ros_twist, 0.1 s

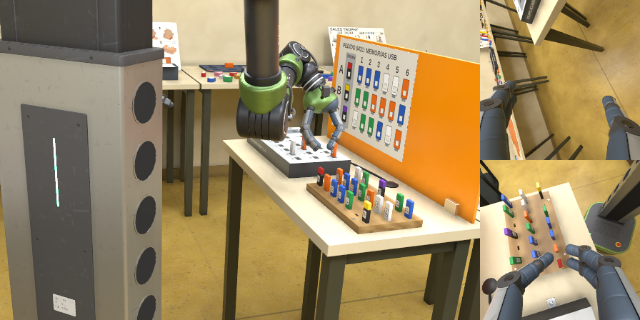R 473 -276 892, -46 -25 -85, -47 88 0, 18, tips 0 -18 146, 12 17 146, -12 17 146. L 510 221 865, 72 0 -69, -69 0 -72, 126, tips 0 75 145, 12 -74 147, -12 -74 147. Base. Camera -800 -544 1263, 89 34 -31, 37 -93 5

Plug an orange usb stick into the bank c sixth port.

right_twist: {linear: {x: -0.028, y: -0.034, z: -0.070}, angular: {x: -0.46, y: 0.46, z: 0.50}}
right_gripper: {position: 0.018}
right_thumb: {thumb_x: 0.000, thumb_y: 0.000, thumb_z: 0.000}
right_index: {index_x: 0.000, index_y: 0.000, index_z: 0.000}
right_middle: {middle_x: 0.000, middle_y: 0.000, middle_z: 0.000}
left_twist: {linear: {x: 0.000, y: 0.000, z: 0.000}, angular: {x: 0.00, y: 0.00, z: 0.00}}
left_gripper: {position: 0.126}
left_thumb: {thumb_x: 0.000, thumb_y: 0.000, thumb_z: 0.000}
left_index: {index_x: 0.000, index_y: 0.000, index_z: 0.000}
left_middle: {middle_x: 0.000, middle_y: 0.000, middle_z: 0.000}
cmd_vel: {linear: {x: 0.000, y: 0.000}, angular: {z: 0.00}}
